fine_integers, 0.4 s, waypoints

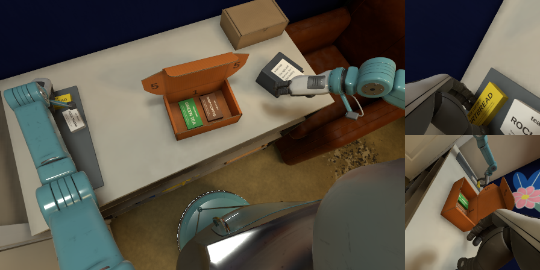R 432 -249 892, 35 -4 -94, 35 93 9, 35, tips 15 22 124, 21 72 126, 4 72 125. L 659 482 775, -1 29 -96, -100 -3 0, 42, tips 15 -17 124, 21 -76 126, 4 -73 126. Base. Camera 207 145 1454, 28 -17 -95, -30 -95 8
43175,-24856,89212,5121,27364,352,3462,1497,2203,12412,2106,7154,12561,401,7176,12534,65933,48178,77494,-20890,20344,3114,4226,1510,-1737,12440,2094,-7616,12558,393,-7311,12572,0,0,0

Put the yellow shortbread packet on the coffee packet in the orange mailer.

43180,-24852,89214,5121,27366,347,3470,1505,2252,12412,2104,7137,12521,395,7211,12546,65915,48191,77454,-20893,20351,3130,3696,1513,-1718,12444,2088,-6758,12565,393,-7062,12581,-2,-2,-1
